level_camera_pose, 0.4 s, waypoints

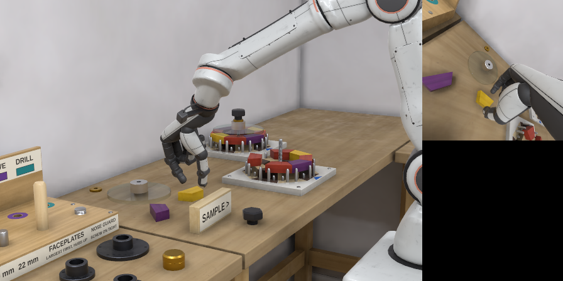R -53 449 1548, 21 97 12, -74 7 67, 26, tips 21 33 177, 22 100 178, 9 62 105, -14 57 94, -31 56 85. Base. Camera 503, 0 22 97, 100 1 0
R487612637521597512426507567026t500500500i500500500m500500500r500500500l500500500 B500500500

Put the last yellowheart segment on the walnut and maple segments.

R487612637520597512426507567026r500500499
